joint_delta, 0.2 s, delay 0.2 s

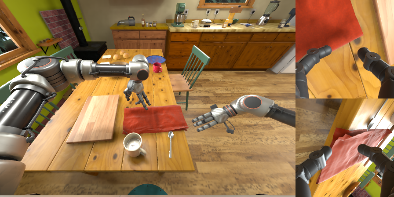R joints 48 80 -59 126 119 -57 -91, 429 -282 815, -3 73 -68, -50 58 64, 39, tips 0 -29 145, 23 102 129, 0 28 146, -23 102 129. L joints 95 18 -97 100 97 -99 -31, 558 94 870, -8 25 -96, 38 90 20, 40, tips 0 29 145, 23 -103 129, 0 -28 146, -23 -103 129. Torso joints 582. Base. Head 0 45. Camera 131 0 1314, 71 0 -71, 0 -100 0

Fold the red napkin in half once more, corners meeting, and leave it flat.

R435542480485620646485501t500500500i500500500m500500500r500500500 L523424451389527487726499t500500500i500500500m500500500r500500500
